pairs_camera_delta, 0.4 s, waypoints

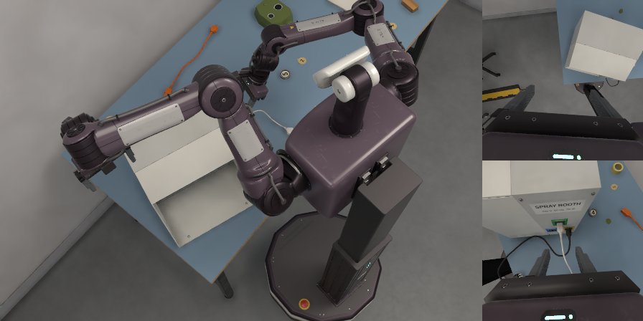R 5 -199 1697, -34 56 75, -49 -79 37, 50. L -324 28 1234, 8 42 90, 77 -60 22, 110. Base. Camera 1700, -7 -42 -90

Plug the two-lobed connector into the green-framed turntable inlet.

R: position x=+26 y=-29 z=-23 rotation rx=-0.2 ry=+0.2 rz=-0.2 | L: position x=+0 y=+0 z=+0 rotation rx=+0.0 ry=-0.1 rz=+0.0 | base forward=+0 left=+0 turn_left=+0.0
